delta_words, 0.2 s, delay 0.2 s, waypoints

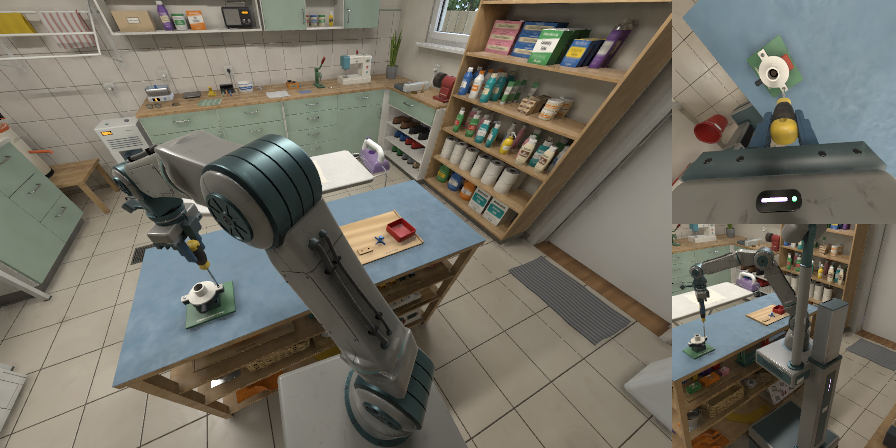R -365 457 368, 1 100 -1, 7 1 100, 31. Base. Head -18 44. Camera 707, 0 70 72, 100 0 0

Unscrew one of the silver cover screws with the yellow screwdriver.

R right 1 down 5 away 1 ccw 55 close 10 B500500500
